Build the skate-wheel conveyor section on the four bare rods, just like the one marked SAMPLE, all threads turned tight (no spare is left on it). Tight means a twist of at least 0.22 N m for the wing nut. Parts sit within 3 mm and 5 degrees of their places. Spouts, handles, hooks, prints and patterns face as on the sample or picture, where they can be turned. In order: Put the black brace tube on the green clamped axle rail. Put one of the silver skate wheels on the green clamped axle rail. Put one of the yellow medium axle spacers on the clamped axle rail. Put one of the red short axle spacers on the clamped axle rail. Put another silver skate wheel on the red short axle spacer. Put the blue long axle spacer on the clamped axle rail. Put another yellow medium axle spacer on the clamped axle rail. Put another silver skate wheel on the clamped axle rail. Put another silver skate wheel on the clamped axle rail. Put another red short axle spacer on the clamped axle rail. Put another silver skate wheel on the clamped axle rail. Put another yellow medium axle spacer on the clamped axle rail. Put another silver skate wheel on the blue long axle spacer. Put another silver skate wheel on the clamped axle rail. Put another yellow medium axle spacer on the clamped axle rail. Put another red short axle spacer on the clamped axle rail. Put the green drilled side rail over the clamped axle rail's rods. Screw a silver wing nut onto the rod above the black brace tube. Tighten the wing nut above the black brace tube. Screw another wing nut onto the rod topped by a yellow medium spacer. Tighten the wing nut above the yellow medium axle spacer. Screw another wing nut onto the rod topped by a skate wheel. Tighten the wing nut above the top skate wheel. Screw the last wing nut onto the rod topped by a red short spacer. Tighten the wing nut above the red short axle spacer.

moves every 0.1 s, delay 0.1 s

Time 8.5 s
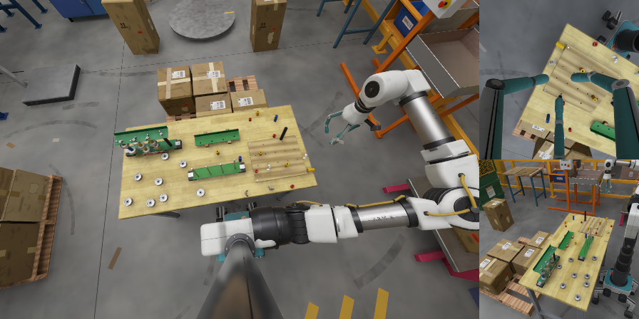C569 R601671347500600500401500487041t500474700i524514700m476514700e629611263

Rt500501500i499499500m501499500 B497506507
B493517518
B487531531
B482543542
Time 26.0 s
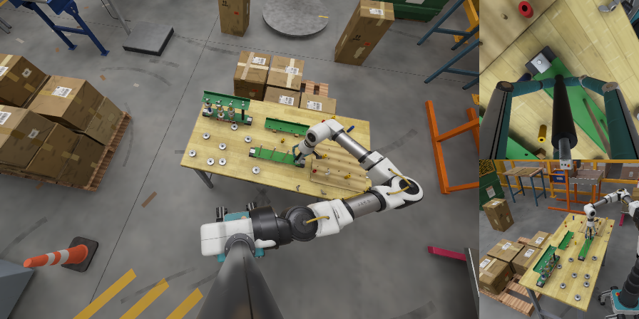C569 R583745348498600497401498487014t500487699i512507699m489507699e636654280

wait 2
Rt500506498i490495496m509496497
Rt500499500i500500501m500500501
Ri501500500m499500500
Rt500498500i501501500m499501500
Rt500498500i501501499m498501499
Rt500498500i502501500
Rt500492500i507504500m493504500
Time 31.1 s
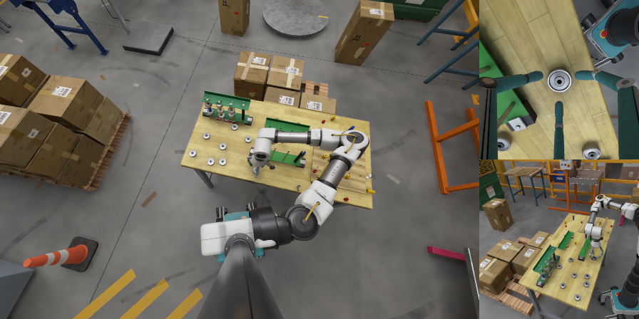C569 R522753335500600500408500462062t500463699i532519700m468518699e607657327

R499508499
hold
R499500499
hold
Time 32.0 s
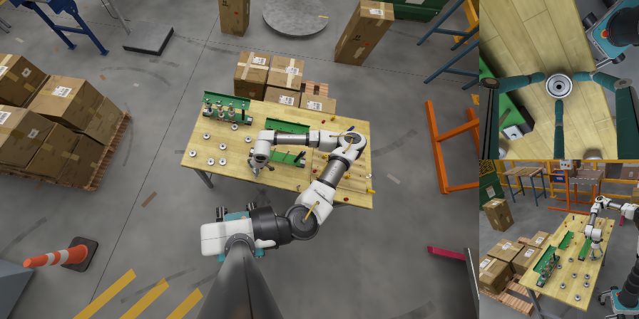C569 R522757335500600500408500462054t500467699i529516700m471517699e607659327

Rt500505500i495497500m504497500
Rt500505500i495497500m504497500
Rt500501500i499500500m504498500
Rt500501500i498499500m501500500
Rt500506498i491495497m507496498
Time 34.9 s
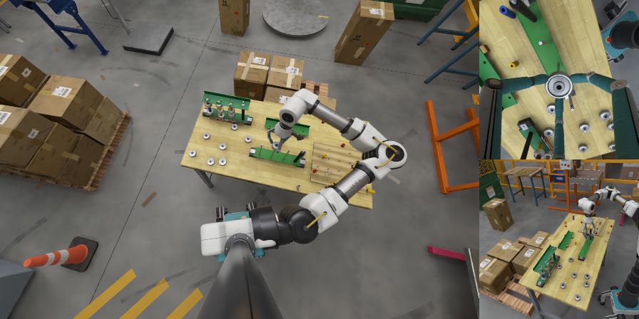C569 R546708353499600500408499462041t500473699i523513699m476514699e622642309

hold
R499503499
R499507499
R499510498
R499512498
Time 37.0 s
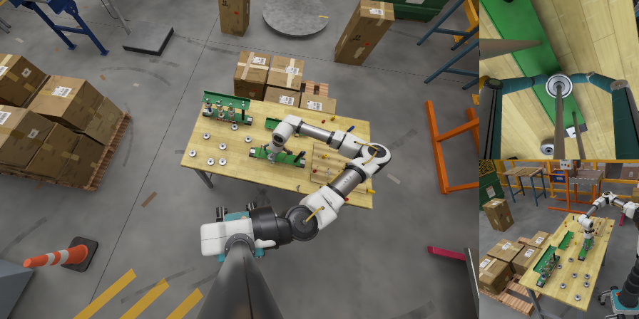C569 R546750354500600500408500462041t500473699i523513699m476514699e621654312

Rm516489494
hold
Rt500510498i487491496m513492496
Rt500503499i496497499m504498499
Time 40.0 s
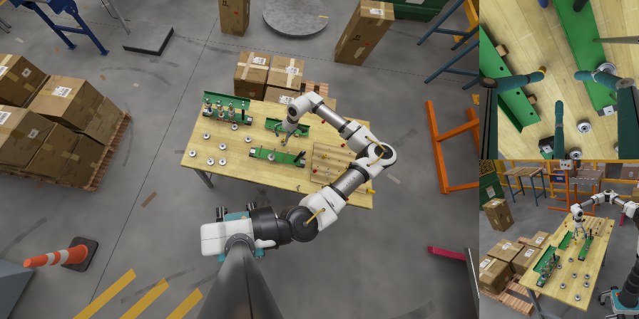C569 R563735377499600499408499462058t500465699i531518700m469518699e621650311

R512524518
R507514510
hold
hold
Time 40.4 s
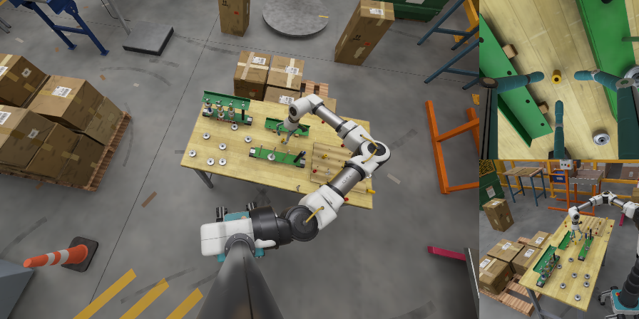C569 R568744384500600499408499462058t500465699i531518700m469518699e619653314

hold
hold
R500504498t500502500i497499500m502499500
R500511498t500508500i492496500m507496500
R500521498t500511500i489494500m510494500
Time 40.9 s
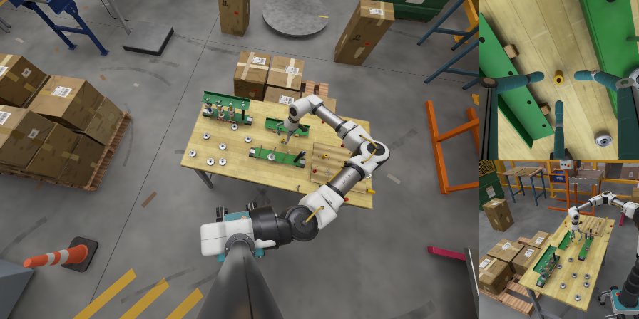C569 R568745385500600500408500462058t500465699i531518700m470518699e619653314

R500527499t500502500i497498499m502499500
R499527499t500506499i492495498m508495499
R499522499t500503500i498499500m503498500
R498513499t500504499i495497499m505497499
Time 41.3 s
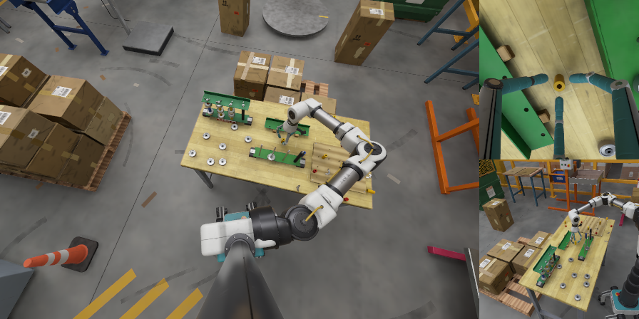C569 R568753385500600500407500462040t500473699i522513699m477514699e618656315

R499506499t500500501i501501501m499500501
Rt500502500i497498500m503498500
Rt500507499i491495498m509495498
Rt500500501i501501500m499501500
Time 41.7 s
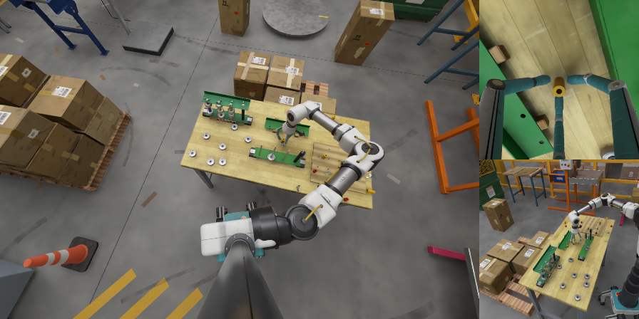C569 R568757385500600500408500462032t500477699i519511699m481511699e618657315

Rt500497501
Rt500496501i507504502
Rt500503500i499499501m502499501
Rt500505500
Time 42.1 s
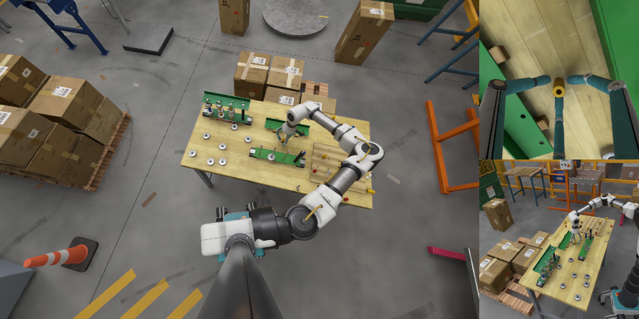C569 R568757385500600500408500462033t500477700i519511699m480511699e618657315

Rt500505500i496497500m504498500
Rt500505500i496497500m505497500
Rt500505500i496497500
Rt500505500i496498500m504497500
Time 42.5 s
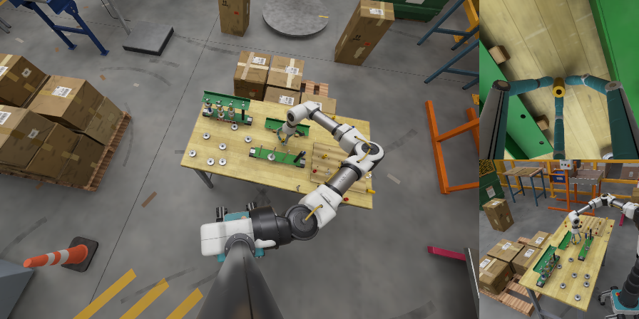C569 R568757385500600500408500462022t500483700i515509700m485509699e618657315

Rt500505500i495498500m505497500
Rt500503499i496498499m504498499
Rt500507497i490494496m510494496
Rt500512495i484490493m516491493
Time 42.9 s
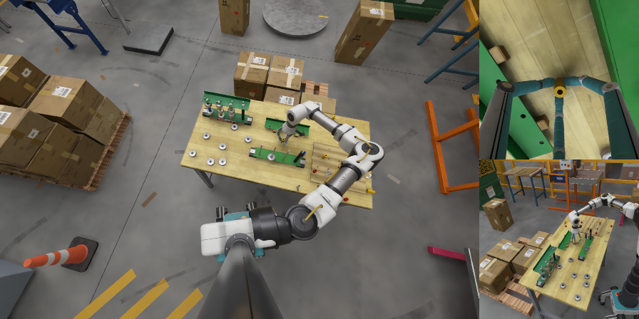C569 R568757385500600500408500462016t500487700i513508700m487507700e618657315

R499498499t500514495i482489492m518490492
R499494499t500513495
R499488498m517491493
R498478496t500512496
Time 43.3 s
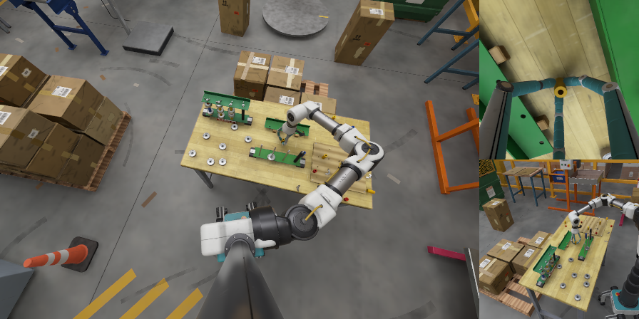C569 R568756385500600500408500462013t500488699i512507700m489506699e618657315

R498469491
R497458483
R496449474
R496443466e518482476
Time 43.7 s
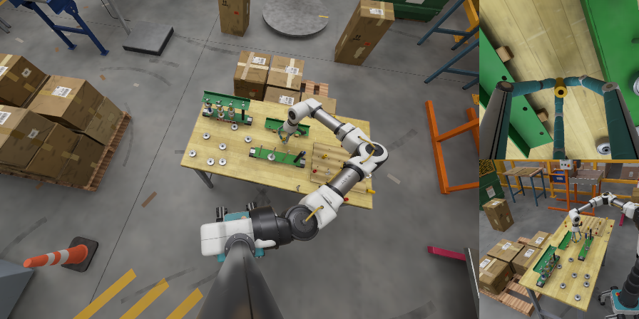C569 R568749383500600500407500462013t500488699i512507700m489506699e620655313

R495440462m517492493
R495439461
R494440459
R495441457
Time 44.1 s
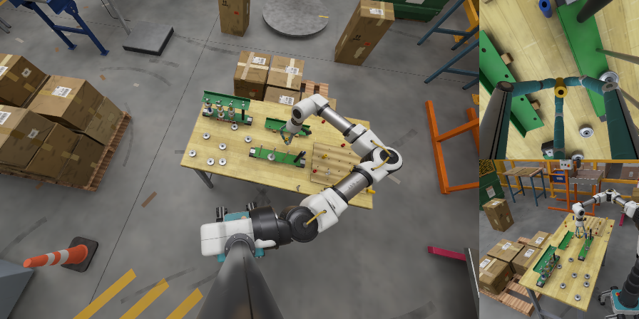C569 R567731373500600501408500462013t500488699i513507700m489507699e625649305

R494444455
R494450455
R494459456
R495474463
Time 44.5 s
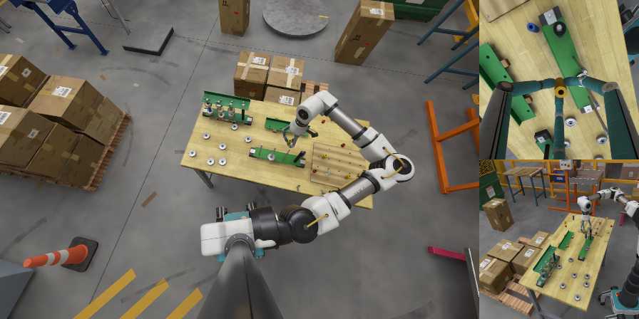C569 R565713360500600501408500462013t500488699i513507700m489507699e629646298

R496489471t500511496m518493493
R497498482
hold
hold
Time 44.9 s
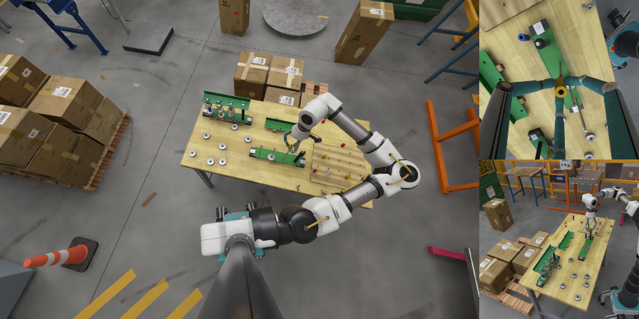C569 R564707350500600501408500462014t500488699i513507700m489507699e631646293

hold
hold
R500502500499500501500
R501506501498500502500
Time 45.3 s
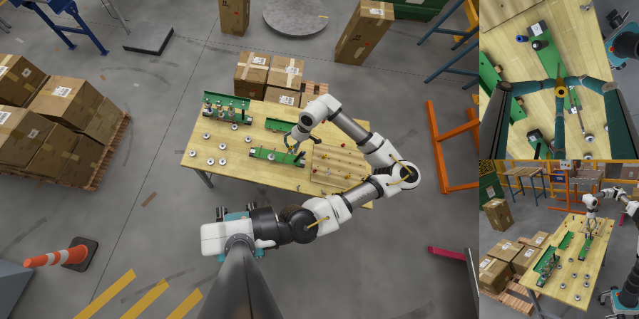C569 R564708349500600500408500462014t500488699i513507700m489508699e631646293

R501509501
R500512500
R499517499
R499524499
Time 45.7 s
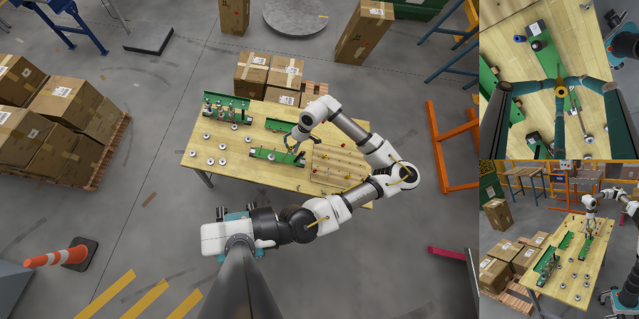C569 R564711350498600498408497462014t500488699i513507700m489508699e631647292

R499534499t500510497i481490492m517491493
R499542499e502507495
R499547499e503508497
R499549499e501508498
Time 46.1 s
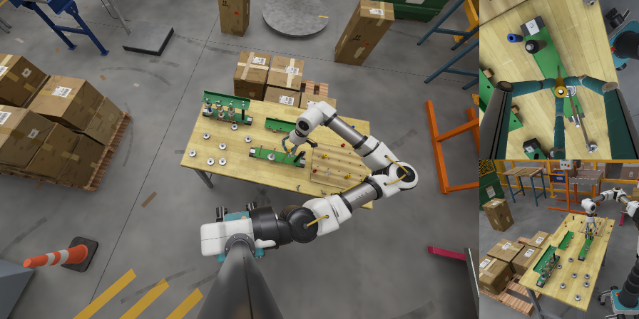C569 R564722350498600498408497462014t500488699i513507700m489507699e632649292

R499550499e500508501
R499550499
R499547499
R499543499
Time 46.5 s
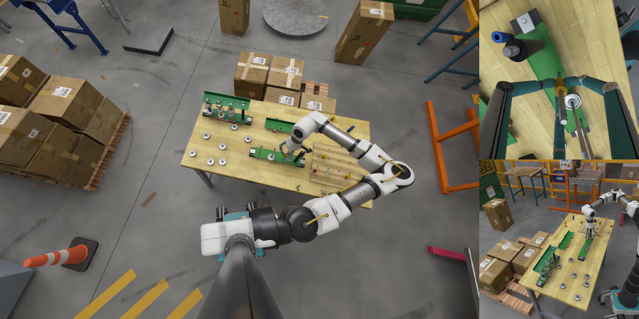C569 R564738350498600498408497462014t500488699i513507700m489507699e631651293

R499533499
R499524499
R499513498
R499506498
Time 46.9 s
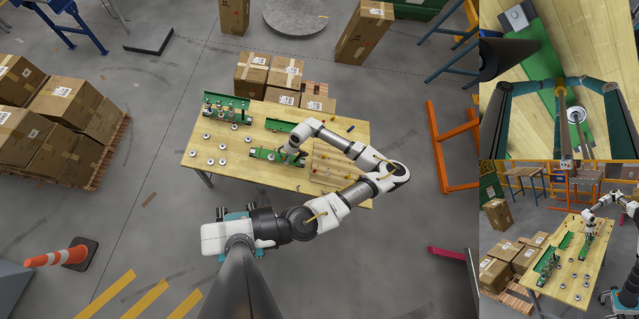C569 R564749350498600498408497462014t500488699i513507700m489507699e631654295

hold
Ri480490491m517492493
hold
hold
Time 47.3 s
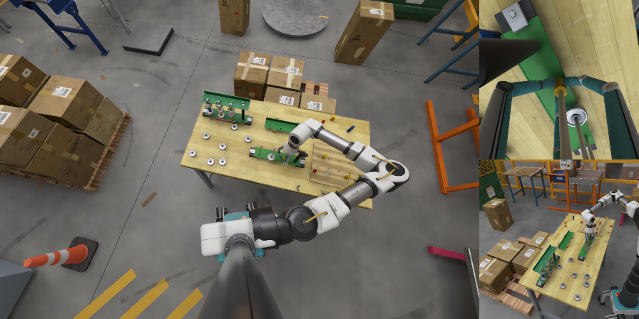C569 R564750350498600498408497462014t500488699i512507699m489507699e631654295

Rt500505499i490495497m509496497
Rt500500499i500500501m501500500
Rt500499500i501500500m499501500
Rt500499500i501501500m499501500
Rt500498500i501501499m498501499
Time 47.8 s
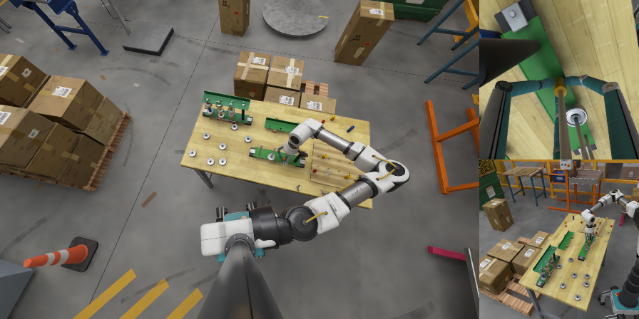C569 R564750350498600498408497462017t500486699i514508700m488507700e631654295

Rt500497500i502501500m498501500
Rt500492500i506503500m493504500
hold
Rt500495500
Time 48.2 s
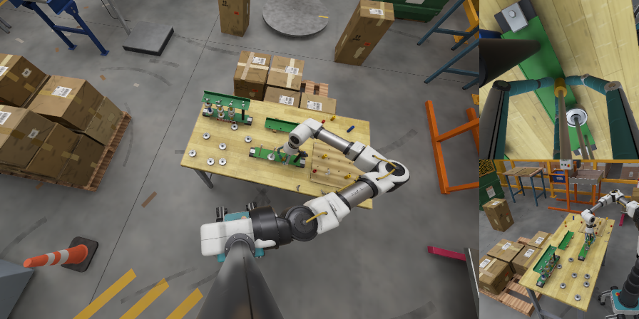C569 R564750350498600498408497462024t500482699i517509700m485509699e631654295

hold
R499495499
R499488499
R499476499
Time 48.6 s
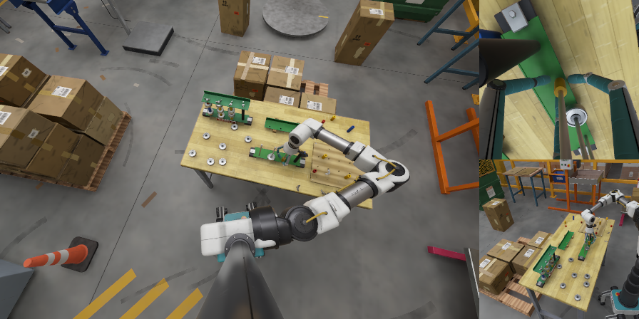C569 R564749350498600498408497462034t500477699i520511700m480512699e631654295

R499462499
R499449499
R499438499
R499431499
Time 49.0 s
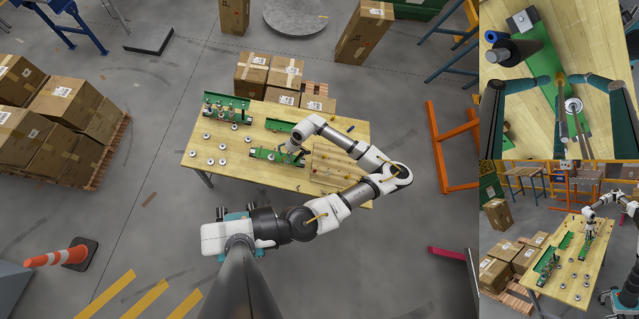C569 R564738350498600498408497462034t500477699i520511700m480512699e631653293

R499428498
R504429496
R513433493499501500500
R528446488500503500500
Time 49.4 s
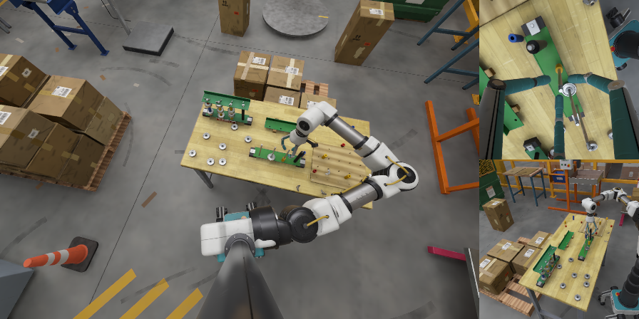C569 R565719350498600499408497462034t500477699i520511700m480512699e632649292

R544465481500505499500
R556486477500506499500
R562501474500507499500
R561517476501507499500e513519437
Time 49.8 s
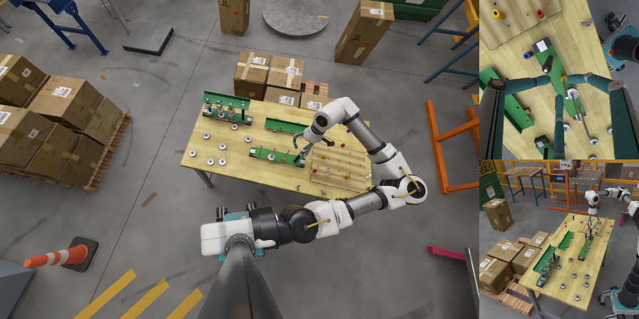C569 R576706345498600499406498466034t500477699i520511700m480512699e636649281

R556531478501506498500
R549543480501505498500
R542552483500504498500
R537556485500504499500
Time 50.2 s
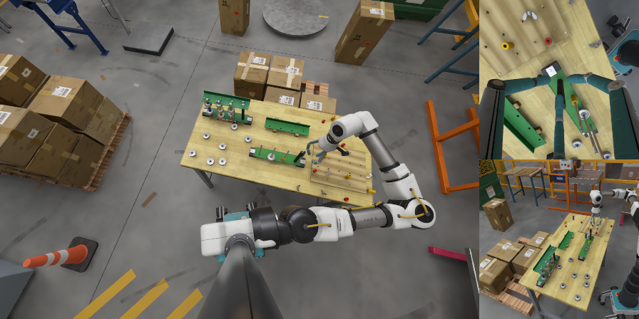C569 R596715338499600500404499473034t500477699i520511700m480512699e639654263

R535559485500504499500
R533558486501504499500
R530555487
R522548490501502499500
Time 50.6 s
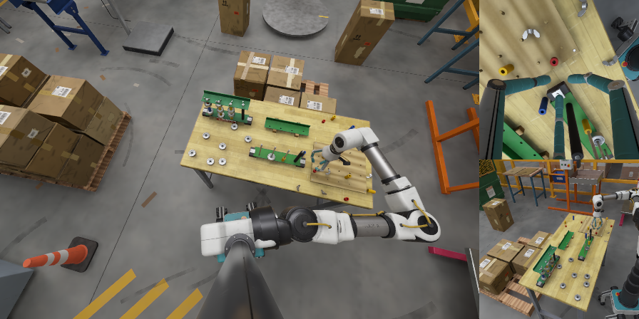C569 R607733334499600500403499477034t500477699i520511700m480512699e639655252

R514538494
R506526497
R502514498501501500500
hold
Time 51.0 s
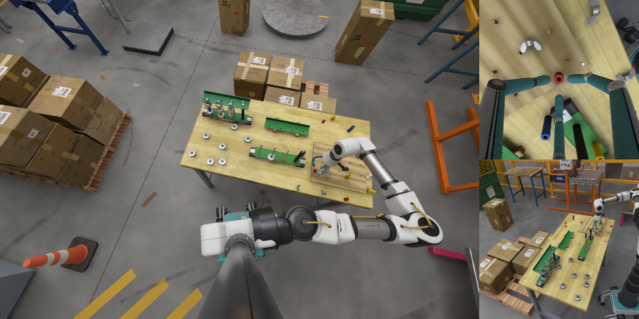C569 R612745332500600500402500478034t500477699i520511700m480512699e639654249

hold
hold
hold
R498506499
R498513499
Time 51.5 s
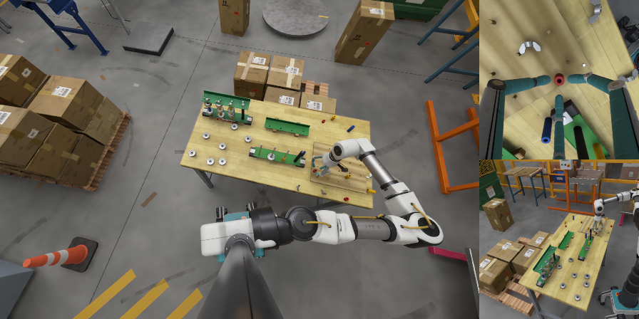C569 R612746332500600501402500479034t500477699i520511700m480512699e639654249

R498519499
R499520499
R499514500
hold
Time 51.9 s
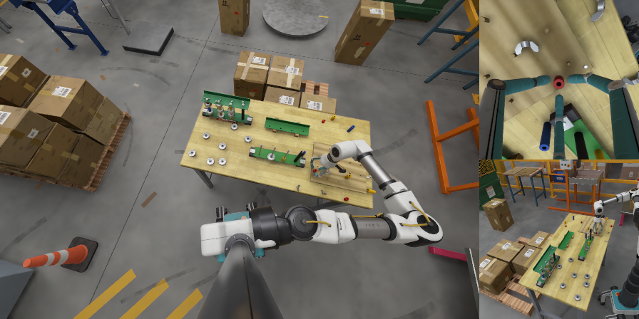C569 R612751332500600500402500479034t500477699i520511700m480512699e639654250

hold
hold
hold
Rt500502500i497498499m502498500
Rt500504500i495497499m504497500
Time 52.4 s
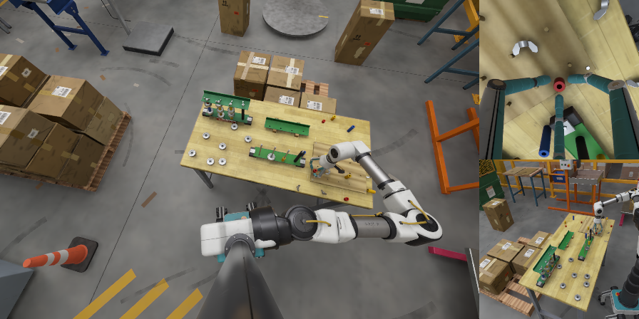C569 R612753332500600501402500479034t500477699i520511700m480512699e639654251

Ri495498500
Rt500504500i496498500m504498500
Rt500504500i496498500m504498500
Rt500504500i496498500m504498500
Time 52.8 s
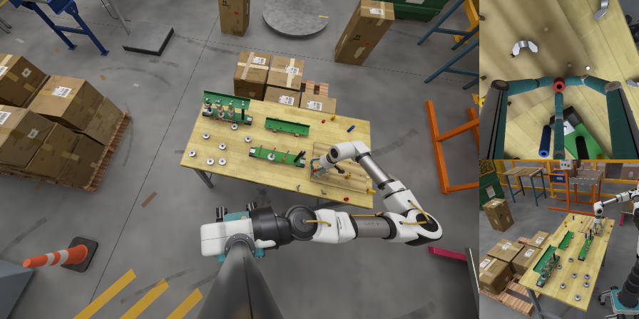C569 R612753332500600501402500479024t500481699i515509699m484509699e639654251

Rt500504500i496498500m504498500
Rt500504500i496498500m504498500
Rt500502500i497498499m504498499
Rt500507498i490494496m510494496
Rt500512495i484490493m516490493
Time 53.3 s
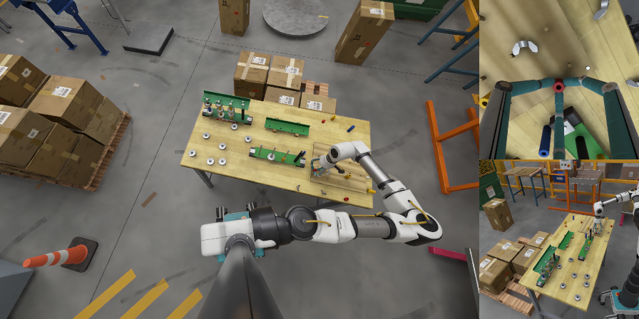C569 R612753332500600501402500479016t500485700i512507700m487508700e639654251

Rt500513495i483490493m517490493
Ri484490493m516490493
R499494499
R498487499
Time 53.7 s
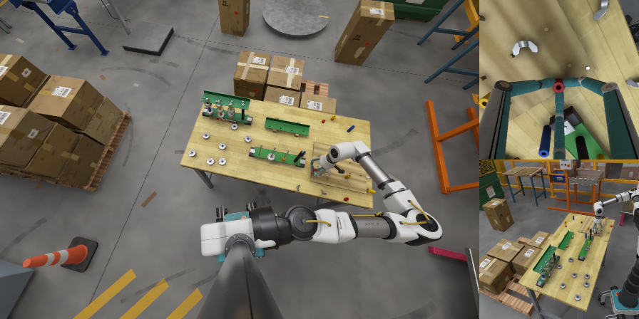C569 R612753332500600501402500479014t500486699i511507699m489507699e639654251

R496476500
R491466501
R482455504
R473446507e501501509
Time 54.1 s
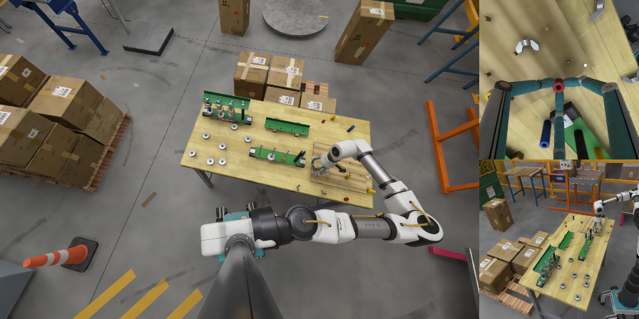C569 R611748333500600501402500479014t500486699i511507699m489507699e639654250

R466440509e500502516
R463437510e500502523
R462436510m515489493
R460437510
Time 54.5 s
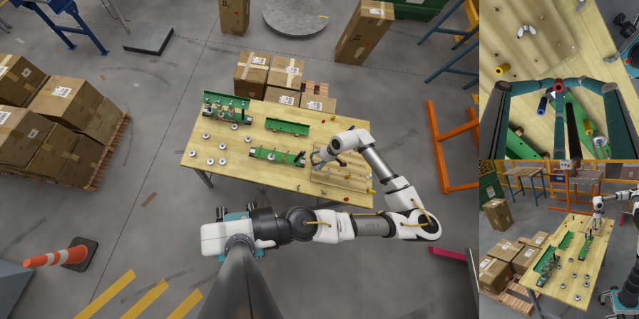C569 R602731335500600501402500479014t500486699i511507699m489507699e639654254

R455443512
R447452514499500500500
R439466516
R433477518
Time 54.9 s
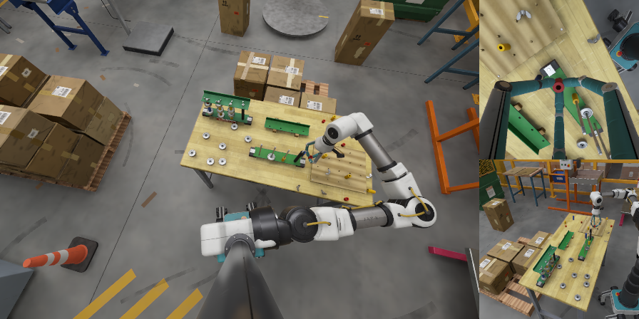C569 R589713339500600501402500479014t500486699i511507699m489507699e638652266

R429485519
R428488520e477490566
R428490520e473487565
R428492520i485489493m514489493e469488564
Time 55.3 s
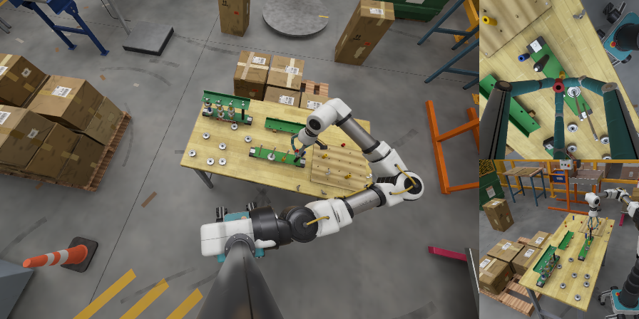C569 R569707345500600500402500479014t500486699i511507699m489507699e633650288

R428495520e465489562
R428498519
R432502518
R437505516
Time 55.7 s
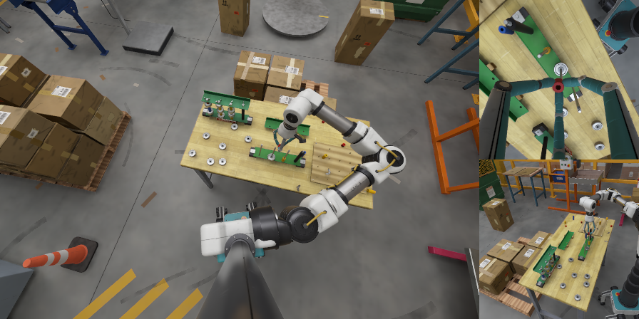C569 R547706352500600500402500479014t500486699i511506699m489506699e622646309

R450505513
R463504509
R478502505
hold
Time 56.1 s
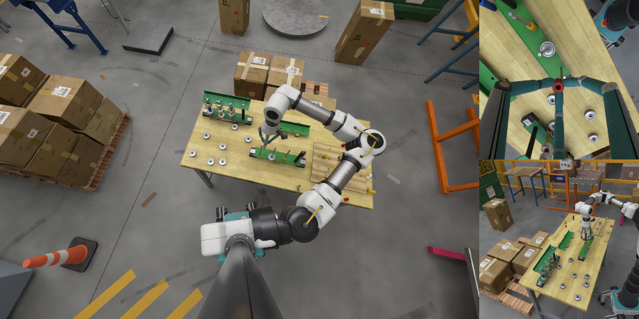C569 R530707357500600500402500479014t500486699i511506699m489506699e611645323

hold
hold
hold
R498503498
R498507498
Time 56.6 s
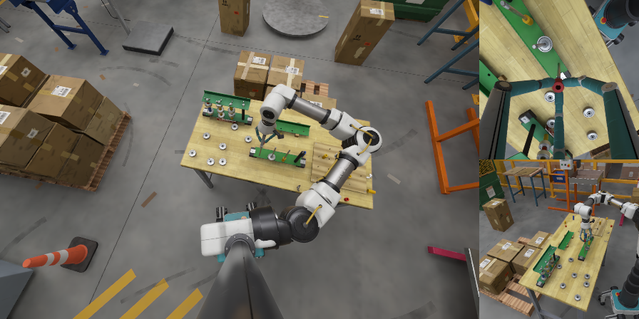C569 R528708358500600500402500479014t500486699i511506699m489506699e609645325

R498511498
R498513499i486489494m514489494
R499517499
R499524499
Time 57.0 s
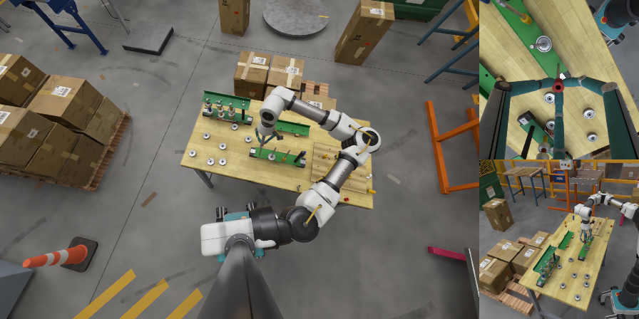C569 R527711358500600500402500479014t500486699i511506699m489506699e609646325

R499533499
R499542499e503516498
R499547499e504516497
R499550499
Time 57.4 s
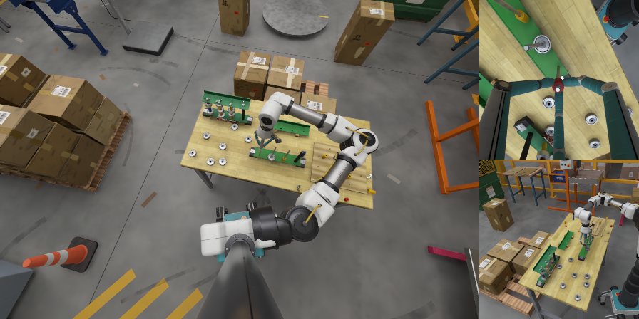C569 R527720358500600500402500479014t500486699i511506699m489506699e609650325

R499550499
R499551498
R499548498
R499543499
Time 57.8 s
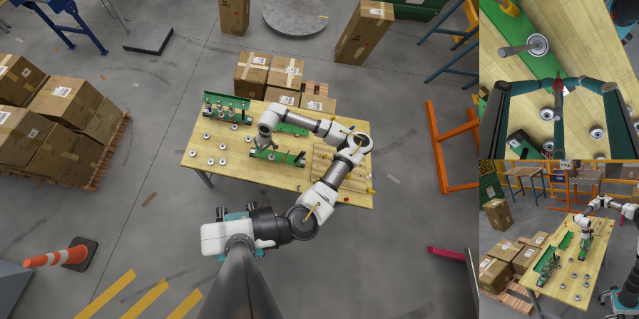C569 R527737358500600500402500479014t500485699i511506699m489506699e609656325

R499534499
R499524499
R499514498
Rt500513495m513489494
